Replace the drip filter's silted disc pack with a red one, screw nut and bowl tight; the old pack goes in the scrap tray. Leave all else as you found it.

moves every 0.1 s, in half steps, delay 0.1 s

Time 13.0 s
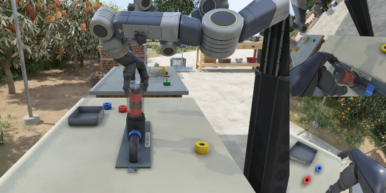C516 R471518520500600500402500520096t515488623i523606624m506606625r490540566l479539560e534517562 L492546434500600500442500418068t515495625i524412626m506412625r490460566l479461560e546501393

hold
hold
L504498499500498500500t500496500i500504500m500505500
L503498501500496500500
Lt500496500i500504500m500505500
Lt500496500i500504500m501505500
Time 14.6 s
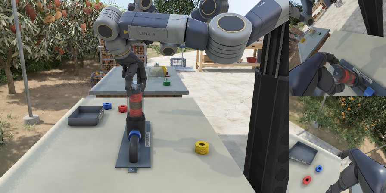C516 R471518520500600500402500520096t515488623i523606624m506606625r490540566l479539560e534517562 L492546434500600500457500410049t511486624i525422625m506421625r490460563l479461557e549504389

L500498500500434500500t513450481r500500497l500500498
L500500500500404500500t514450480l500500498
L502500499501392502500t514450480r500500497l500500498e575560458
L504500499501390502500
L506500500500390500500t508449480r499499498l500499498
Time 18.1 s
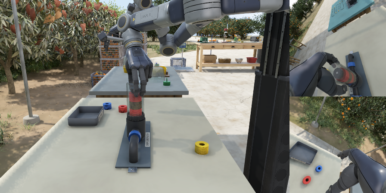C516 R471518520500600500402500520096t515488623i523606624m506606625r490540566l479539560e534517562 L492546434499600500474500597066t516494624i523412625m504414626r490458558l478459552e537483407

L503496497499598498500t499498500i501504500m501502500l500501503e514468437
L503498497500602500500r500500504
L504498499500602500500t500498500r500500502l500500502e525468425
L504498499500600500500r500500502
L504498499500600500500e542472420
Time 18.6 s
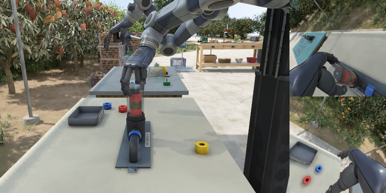C516 R471518520500600500402500520096t515488623i523606624m506606625r490540566l479539560e534517562 L492545434500600500564500577064t515493624i524414625m506414626r490459564l478460557e542475390

L504498501502602499500r500500501l500500502e549472422
L504500501502602499500
L504500499500600500500l501500501e553484435
L501498497501586502500e542472455
L500498500503570501500e530468474
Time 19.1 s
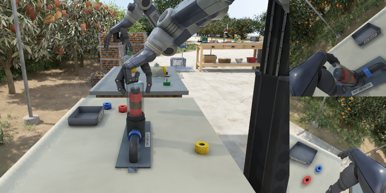C516 R471518520500600500402500520096t515488623i523606624m506606625r490540566l479539560e534517562 L492545434501600499600499500064t515493624i524414625m506414626r490459566l478460559e555468369

L500498500502562499500
L499496498502560499500
L499496498500556500500
L500498500501554502500
L503500501501554502500e511578482
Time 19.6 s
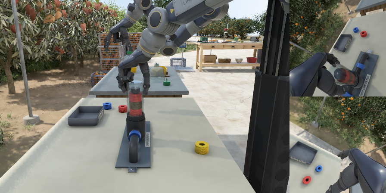C516 R471518520500600500402500520096t515488623i523606624m506606625r490540566l479539560e534517562 L492545434500600499579499439064t515493624i524414625m506414626r490459566l479460559e561465364

L504500499500562500500e508610493
L504498499500572500500e497624516
L504500499500580500500
L504502499498590501500
L502500499498600501500
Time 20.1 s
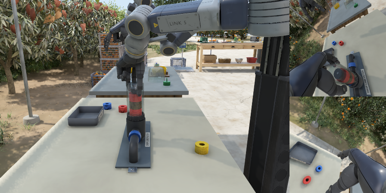C516 R471518520500600500402500520096t515488623i523606624m506606625r490540566l479539560e534517562 L492545434500600500525500403064t515493624i524414625m506414626r490459566l479460559e561490365

L503500501500604500500
L503498501500596500500t500494500i500505500m500505500
L503498501498570501500
L504498499498542501500t500495500i500505500m500505500e469480549
L503496497499520503500t499500500i500505500m501505500
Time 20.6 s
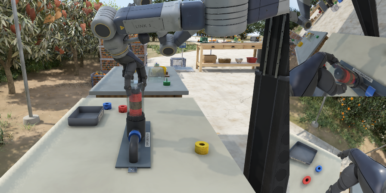C516 R471518520500600500402500520096t515488623i523606624m506606625r490540566l479539560e534517562 L492545435500600500450501413057t516490624i524418625m506417626r490459566l479460559e546490385

L504498499i500505500m501505500
Lt499499500i500501500m500501500
L503498497500500500500t501477497i499509499m499509497r500500499l500500499
Lt503458490i498518497m499517495r500500497l500500497
Lt504448482i498525494m500524492
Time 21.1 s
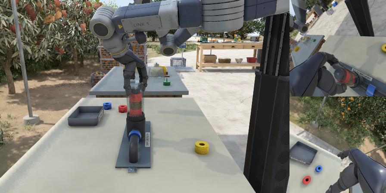C516 R471518520500600500402500520096t515488623i523606624m506606625r490540566l479539560e534517562 L492545434500600500442500418053t516489624i524421626m506421625r490459565l479460559e544488388

L504498499r500500497l501500498
Lt504449481i497528493m500526491r500500497l501499498
Ll500500498
L506500498r500500497l500500498
hold
Lt506449480i497527493r500499497l500499498
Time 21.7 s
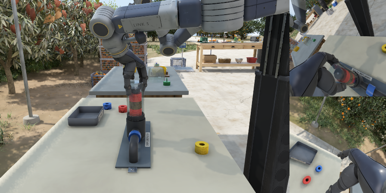C516 R471518520500600500402500520096t515488623i523606624m506606625r490540566l479539560e534517562 L492545434500600500442500418050t515487625i524422625m506422625r490460560l479460554e544488388

hold
hold
L504498499500492500500r499499499l500499498
L504498499500476500500
L504500499500450500500
L504500499500420500500r500499499e552516425
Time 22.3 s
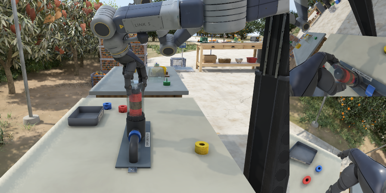C516 R471518520500600500402500520096t515488623i523606624m506606625r490540566l479539560e534517562 L492545434500600500447500415050t515486625i525422625m506422625r490458557l478458551e546488385

L505500496500402500500
L505500496502398499500e565508425
L504498499503404501500
L504498499501414502500
L504498499500420500500e526464469
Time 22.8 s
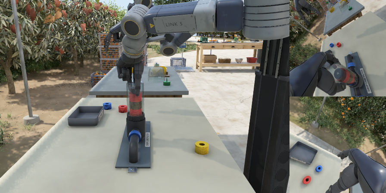C516 R471518520500600500402500520096t515488623i523606624m506606625r490540566l479539560e534517562 L492545434500600500533500405050t514486624i525422625m506421625r490457556l478458551e561491365

L504500501500424500500
L504500501500430500500t508450481e502472493
L506500500500432500500
L506500500500430500500
L504500501498428501500
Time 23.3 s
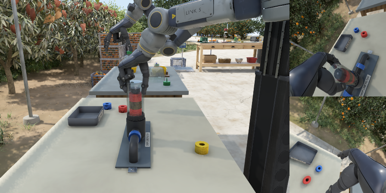C516 R471518520501600500402500520096t515488623i523606624m506606625r490540566l479539560e534517562 L492545434500600500586500449050t515486625i525421625m506421625r490457556l478458551e565483361

L505500503498422501500
L505500503500410500500e452516549
L504500501500402500500
L503498501498398501500e437516581
L503498503498396501500
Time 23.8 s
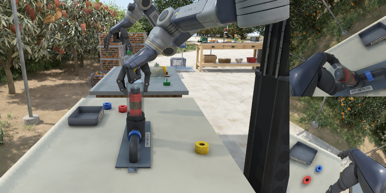C516 R471518520500600500402500520096t515488623i523606624m506606625r490540566l479539560e534517562 L492545434500600501598500517050t516486625i525421625m506421625r490457556l478458551e555486371

L503498501498396501500e448520594
L503498501497396499500
L503500501497396499500e461498590
L503500501499398498500t507449480e463466583
L503500501499398498500e468448579
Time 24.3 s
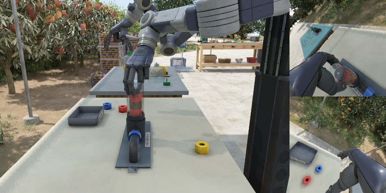C516 R471518520500600500402500520096t515488623i523606624m506606625r490540566l479539560e534517562 L492545434500600500540500592050t516486625i525421625m506422625r490457556l478458551e542490394

L503500501498404501500t505465490i497519496m499518495e477454572
L502498499498430501500t501491499i499505499m500504499
L502498499500460500500t499501500i500499500m500499500
Lt499502500i501498500m501498500
L502498499500502500500t500503500i500497500m500497500
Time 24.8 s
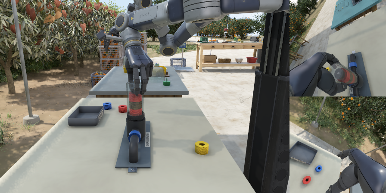C516 R471518520500600500402500520096t515488623i523606624m506606625r490540566l479539560e533517562 L492545434500600500460500592053t516488624i524420625m506420625r490457556l478458551e537482408

L502498499500520500500t501505500i500495500m500496500r500500501l500500501
L502498499500540500500t500507500i499492500m500491500r500500503l500502504e501484483
L504498499500568500500t499504500i499495500m500494500r500501503l500501503
L504498499500590500500t499500500i499500500m500499500r500502506l501502505e512472444
L503498497500600500500t499498500m500503500r500502505l500500503
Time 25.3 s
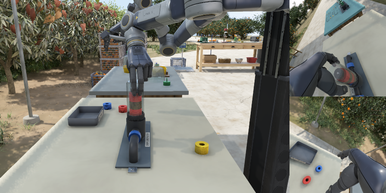C516 R471518520500600500402500520096t515488623i523606624m506606625r490540566l479539560e534517562 L492545434500600500489500599068t516495624i524412625m506411625r490458559l478460554e538479403

L503498497500602500500t500498500i500502500r500500504l500500503e521470428
L504500499500602500500r500500502l500500502
L504500501500600500500t500499500r500500502e535470426
L504498499500600500500l501500501
L504498499500602500500l501500501e553478421
